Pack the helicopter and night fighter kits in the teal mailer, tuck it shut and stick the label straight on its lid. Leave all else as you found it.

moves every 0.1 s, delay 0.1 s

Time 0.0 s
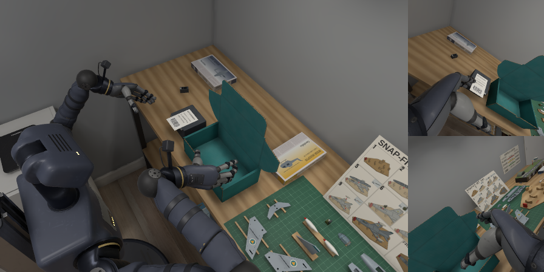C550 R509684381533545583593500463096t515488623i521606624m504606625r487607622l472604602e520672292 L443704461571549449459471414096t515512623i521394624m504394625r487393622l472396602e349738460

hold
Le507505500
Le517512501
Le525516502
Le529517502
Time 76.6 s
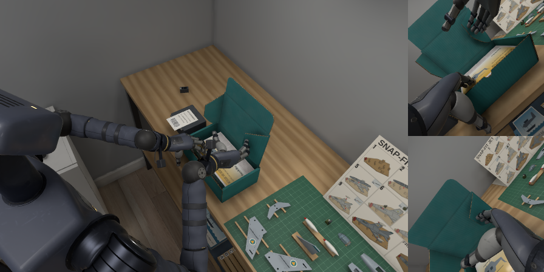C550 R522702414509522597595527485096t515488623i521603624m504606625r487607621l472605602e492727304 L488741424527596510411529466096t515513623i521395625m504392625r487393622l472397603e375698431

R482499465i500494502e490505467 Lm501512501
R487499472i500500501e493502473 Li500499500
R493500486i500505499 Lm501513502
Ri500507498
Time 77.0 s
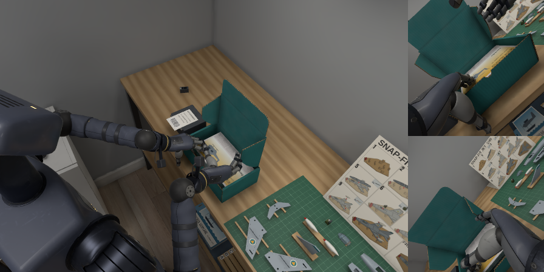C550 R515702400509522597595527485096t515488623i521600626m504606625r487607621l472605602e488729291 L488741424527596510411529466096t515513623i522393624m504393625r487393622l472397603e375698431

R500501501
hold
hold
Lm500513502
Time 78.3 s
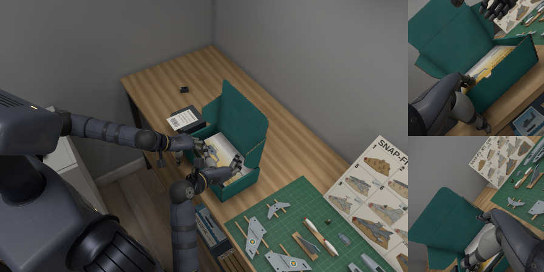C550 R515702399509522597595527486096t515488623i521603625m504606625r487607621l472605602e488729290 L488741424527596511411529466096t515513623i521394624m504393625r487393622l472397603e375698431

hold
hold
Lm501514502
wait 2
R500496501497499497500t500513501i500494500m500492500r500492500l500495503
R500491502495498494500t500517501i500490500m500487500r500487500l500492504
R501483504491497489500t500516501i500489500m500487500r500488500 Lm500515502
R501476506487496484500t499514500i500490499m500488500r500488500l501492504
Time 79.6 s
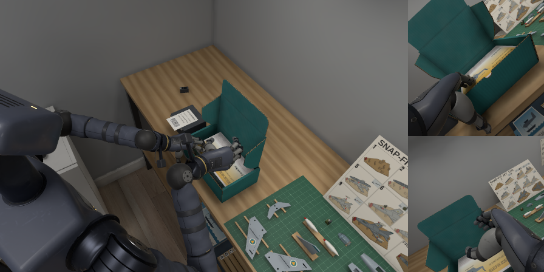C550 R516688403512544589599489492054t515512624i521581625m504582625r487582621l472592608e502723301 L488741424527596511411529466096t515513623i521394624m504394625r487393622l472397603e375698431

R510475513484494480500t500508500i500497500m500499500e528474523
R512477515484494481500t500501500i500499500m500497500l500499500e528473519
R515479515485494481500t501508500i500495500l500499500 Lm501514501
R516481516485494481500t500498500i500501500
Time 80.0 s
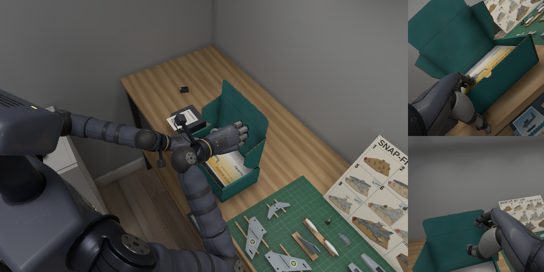C550 R521677408521560578591459506048t515516624i521579625m504580625r487580621l472583610e515712312 L488741424527596511411529466096t515513623i521394624m504394625r487393622l472397603e375698431

R518484517485494481500i500501500
R518487518485494481500
R520490519484494481500t500498500e520473506
R521493519484494481500e518473504
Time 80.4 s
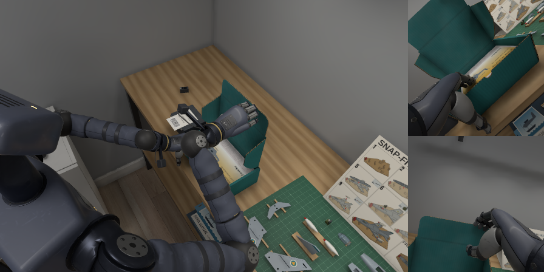C550 R529671415534568565574439526049t515515624i521579625m504579625r487580621l472582610e524701316 L488741424527596511411529466096t515513623i521394624m504394625r487393622l472397603e375698431

R522496519485495482500e514477503
R520498518487495483500e511481502 Lm500514502
R515500513490496487500
R510502509494497492500
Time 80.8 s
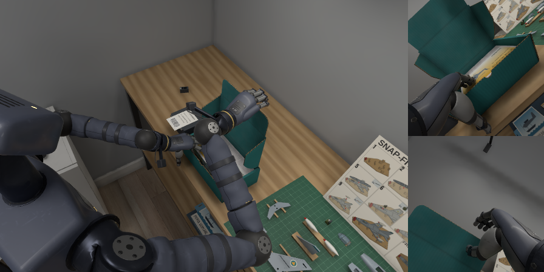C550 R539669422548570552554429546049t515515624i521579625m504579625r487580621l472582610e531690318 L488741424527596511411529466096t515513623i521394624m504394625r487393622l472397603e375698431

R508509507
R507516505500500499500 Lm501514503
R506521504501500499500
R505522504502500498500
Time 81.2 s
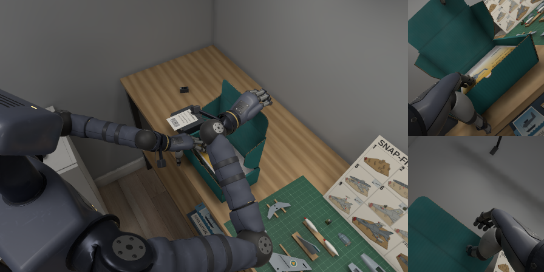C550 R542674424551570551549428549049t515515624i521579625m504579625r487580621l472582610e531690318 L488741424527596511411529466096t515513623i521394624m504394625r487393622l472397603e375698431

R503521503505500495500
R501517502509500491500
R502512502511500490500e494513489
R505508504511500490500
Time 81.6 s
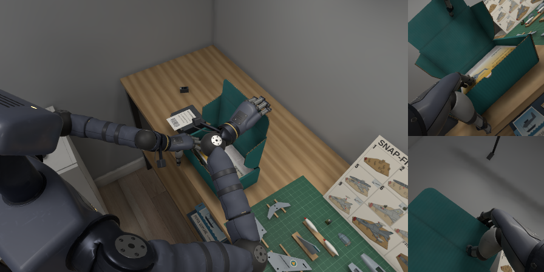C550 R543681425557559557542419542049t515515624i521579625m504579625r487580621l472582610e528696314 L488741424527596511411529466096t515513623i521394624m504394626r487393622l472397603e375698431

R508505507511500489500
R509506508511500488500
R509507508512500488500
R509508508512500488500i500497500
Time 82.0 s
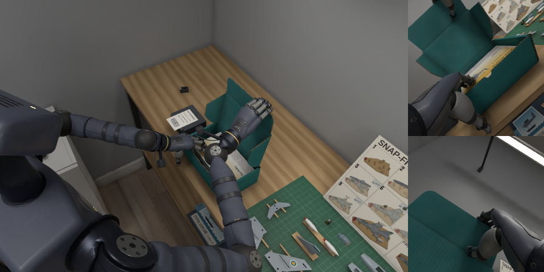C550 R546682428566538565527408527052t514513624i521582625m504579625r487580621l472582609e526700312 L488741424527596511411529466096t515513623i521394624m504393626r487393622l472397603e375698431

R508508508512500489500t501503500i500499500r500497500l501501500
R507509508511500489500t502509500i500496500m500498500r500495500 Lm500515501
R504510506510500490500t503515499i500493500m500497500
R499511503509500491500t504522497i500488499m500495499
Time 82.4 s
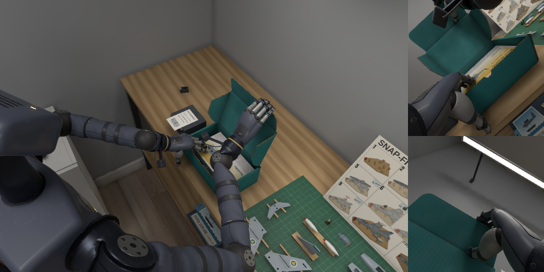C550 R549684430570516569511401512053t512513624i521583625m504578625r487577621l472585609e522704313 L488741424527596511411529466096t515513623i521394624m504394625r487393622l472397603e375698431

R495515499506500495500t503520497i500489499r500498500
R492520497t502512498l500498500
R490528495498500502500t500498501i500493500r500499500e496507493
R488530493496500504500t499483502i500499500m500505501r500505500l500496500
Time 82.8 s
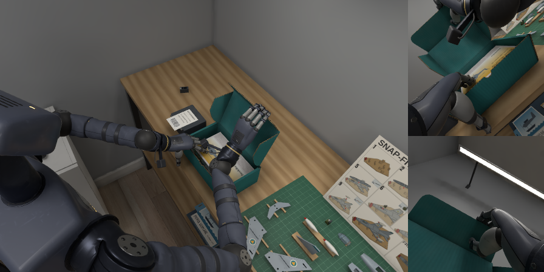C550 R546688428571507570505400505031t516531622i521580625m504574624r487575622l472586609e520706314 L488741424527596511410529466096t515513623i521394624m504394625r487393622l472397603e375698431

R487524492494500506500t499484502l500495501 Lm501514502
R492513495495500505500m500504501r500504500
R498505499i500497500l500496501
Ri500497501
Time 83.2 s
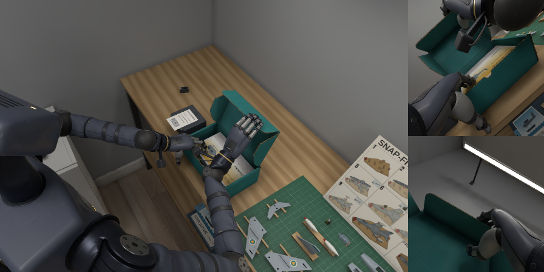C550 R541696425569516570511401512050t515515624i521581625m504580625r487580622l472583609e518709309 L488741424527596511411529466096t515513623i521394624m504394625r487393622l472397603e375698431

R501501502500500500500 L501501501500500500500
Ri500497500
Rm500499500
Rl501497500 Lm500507501
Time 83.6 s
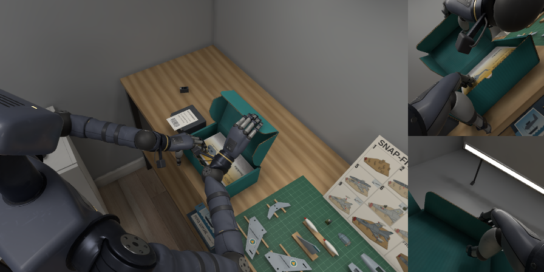C550 R541696426570516570510401512050t515514624i521579626m504580626r487580622l472582609e519709309 L489740424529595512411531467096t515513623i521394624m504400626r487393622l472397603e374698431

R502502500 Lm500505501
Lm500504501
R493506493496500506500l500499500 Lm500504500
R481512483491501512500 Lm500503500
R475514479488501514500i500498500l499500500 Lm500502500
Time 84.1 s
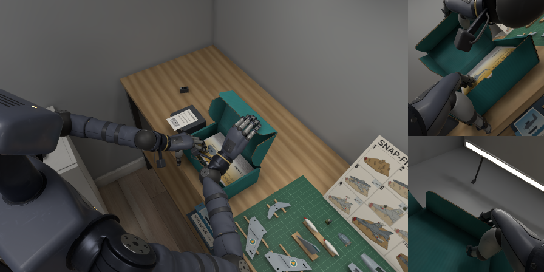C550 R538697423568522569515403516051t515514624i521581626m504581626r487580622l473580609e518710308 L489740424528595511411531467096t515513623i521394624m505399626r487393622l472397603e375698431

R476512481488501514500r500499500l499502500 Lm499501500
R480512484488501513500i500496500m500497499e498503490 Lm499501500
R484513486487500513500m500496499 Lm499500501
R488513490486500514500i500496500m500494499r500498500
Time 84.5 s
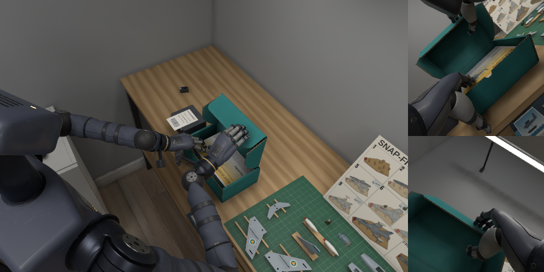C550 R527702415563546563533411532053t515514624i521580626m504585626r487581622l472581609e516713301 L488740424528595511411530467096t515513623i521394624m504397625r487393622l472397603e375698431

R492513494486501514500m500491499 Lm499499501
R496511498487500513500i499500500r500499500 Lm500499500
R500509500488500512500i500502500m500491499 Lm500499500
R502505501490500511500
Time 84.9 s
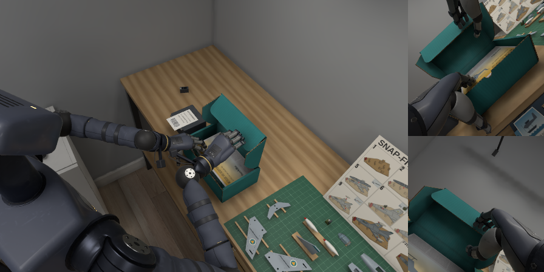C550 R523706412552567552548426548049t515514624i521578626m504579625r487579622l472582609e516713301 L488740424528595511411530467096t515513623i521394624m504395626r487393622l472397603e375698431

R501501500492500508500r500501500
R495494497494500506500m499498500e505495507 Lm500499500
R489486493496500504500m499500500e504495508
R485481491497500503500m500504501e502497509
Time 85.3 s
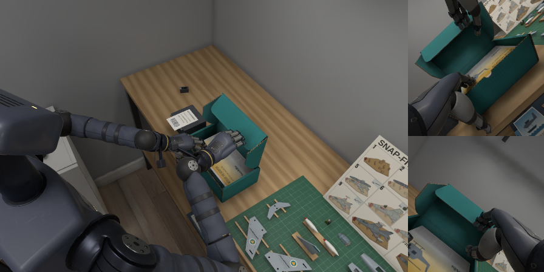C550 R522705411544578545555437555047t515514624i521579626m504574624r487581622l472582609e518711305 L488741424528595511411530467096t515513623i521394624m504394626r487393622l472397603e375698431

R484477490497500503500r500499500e500497512
R484473490497500503500m500504501r500499500e500496516
R484471490497500503500e501494519
R489479493m500501500
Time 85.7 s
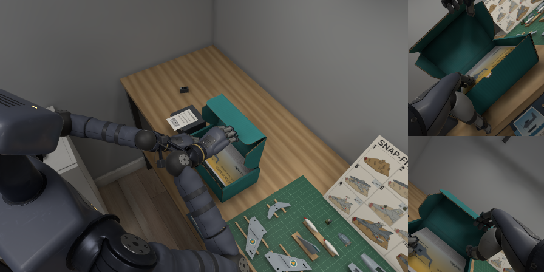C550 R515695406541581541558442557050t515514624i521580626m504579625r487580622l472582609e518709310 L488741424528595511411530467096t515513623i521394624m504393625r487393622l472397603e375698431

R496491498
Lm500502500
hold
hold
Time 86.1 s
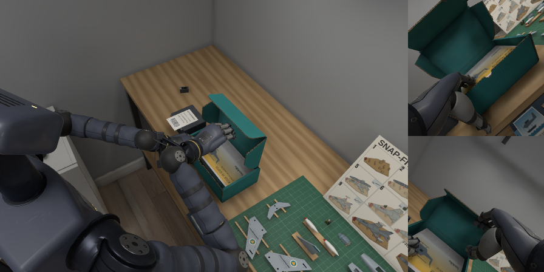C550 R513691405540582540558443558050t515514624i521580626m504579625r487580622l472582609e518708314 L488741424528595511411530466096t515513623i521394624m504393625r487393622l472397603e375698431

R501494502499500501500 L500495500t500498500i500501500m500503500r500502500l500502501
R502488504499501502500 L501487501t500490501i500509501m500510500r500510500l500508504
R505480509498502503500 L501475502t500489501i500510501m500512500r500512500l500510505
R509475514496502505500 L498468505501500498500t500486501i500510501m500512500r500512500l500511504
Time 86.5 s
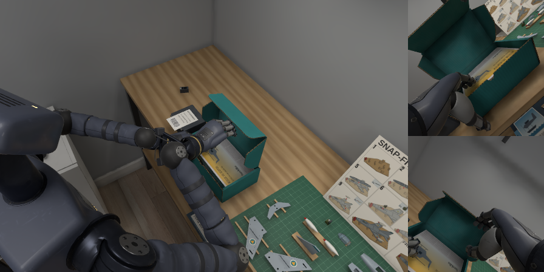C550 R513687406539584539560445558050t515514624i521580626m504579625r487580622l472582609e518707317 L489737425527596511411529466091t515506624i521400625m504400625r487400622l473403606e375697431

R515473518495503506500 L485474514504498491500t500486500i500513500m500512500r500512500l500512502
R520475522494504507500 L470486525507496484500t500487500i500513500m500512500r500512500l500512501
R523479525493504508500e503473531 L461495531508496480500t500487500i500512500m500512500r500512500l500512500
R525484526492504509500e503472527 L458499532509496479500t500488500i500512500m500512500r500512500l500511500
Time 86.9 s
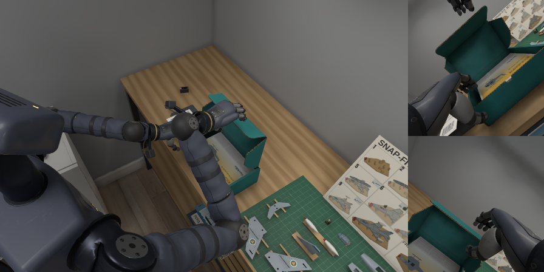C550 R521677414532590530568457559050t515514624i521580626m504579625r487580622l472582609e518699331 L481727433542589519418546466059t515490624i521415625m504416625r488415622l473419609e364696432

R528492525492504510500 L458501532509495481500t500490500i500512500m500512500r500512500l500504500
R528499524492505511500 L460503531509494482500t500495500i500507500m500506500r500505500e454521459
R524508521491506511500e500477518 L462504531508494484500t500495499r500505500l500501500e465530449
R519513517492506510500e503478512 L464505529507494486500t500499500i500503500m500503500l500503500e478538440
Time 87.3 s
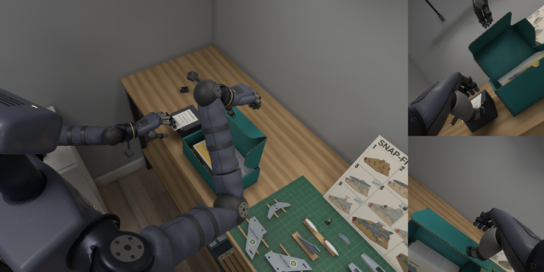C550 R531674425518597515578477559050t515514624i521580626m504579625r487580622l472582609e518687342 L464726447563570533438571468037t515479624i521427625m504428625r488427622l473425609e340702418

R512513511494505507500e503485507 L471506522505494489500i500501500m500501500e493537443
R506510506496504505500e501491504 L480505514504496493500t501491498i499506499m500503499
R503506502e501495502 L490503507502498497500t500498500i500502500m500501500
Lt500493499i500504500m500502500
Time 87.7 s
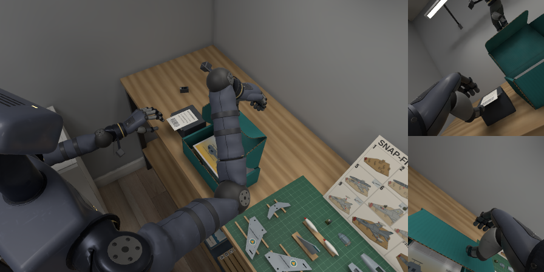C550 R535679429508600506583490555050t515514624i521580626m504579625r487580622l472582609e519680347 L453727456570558542450581470028t516474623i521431625m504430625r488430622l473428609e336717396

L500501501500499500500t499503501i500499500
Li500499500
R500501500
R500507499499500501500e503499497 L501502500m500499500
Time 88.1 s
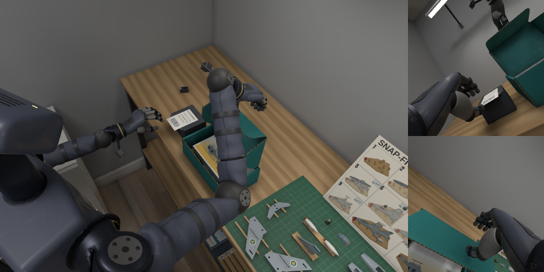C550 R535680429508599506583490555050t515514624i521580626m504579625r487580622l472582609e519679346 L453727456569558543451581469028t515475624i521431625m504431625r488430622l473428609e336718394

R499514499498500502500e506499494 L504505501
R498521498498500503500e503505494 L507508504
R496526497497500504500e499511495 L509510506
R493524496498500504500 L510511506500499499500
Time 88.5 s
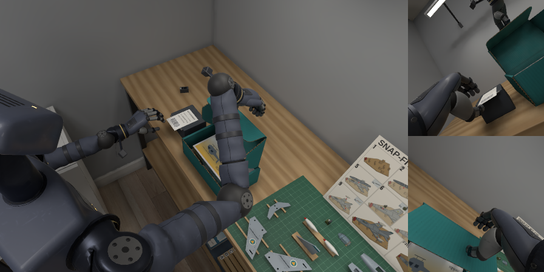C550 R534686428505600503583494555050t515514624i521580626m504579625r487580622l472582609e521680344 L455730458569558543451581469030t515475624i521431625m504430625r488430622l473428609e339720392

R491519494499500502500 L510512506
R488515492499500501500 L510509506501500500500
R485514490 L509506506
R482513488501500498500 L509504506
